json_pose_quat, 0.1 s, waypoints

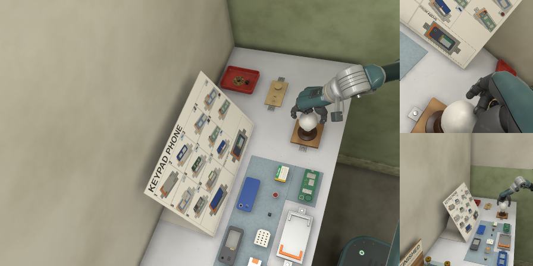R 430 -255 106, 0 1 -100, 99 11 0, 48, tips 15 4 124, 15 90 126, 6 44 84, -10 40 66, -21 39 59. Base. Camera 249 381 1148, 39 -38 -84, -87 -45 -20
{"arm": {"position": [0.430, -0.255, 0.106], "rotation": [0.001, -0.668, -0.744, -0.004], "gripper": 0.048, "thumb": [0.015, 0.004, 0.124], "index": [0.015, 0.090, 0.126], "middle": [0.006, 0.044, 0.084], "ring": [-0.010, 0.040, 0.066], "little": [-0.021, 0.039, 0.059]}, "base": [0.000, 0.000, 0.000]}

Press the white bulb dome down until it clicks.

{"arm": {"position": [0.431, -0.254, 0.127], "rotation": [0.001, -0.667, -0.745, -0.003], "gripper": 0.060, "thumb": [0.015, -0.006, 0.124], "index": [0.015, 0.100, 0.125], "middle": [0.006, 0.045, 0.088], "ring": [-0.010, 0.041, 0.066], "little": [-0.021, 0.040, 0.059]}, "base": [0.000, 0.000, 0.001]}
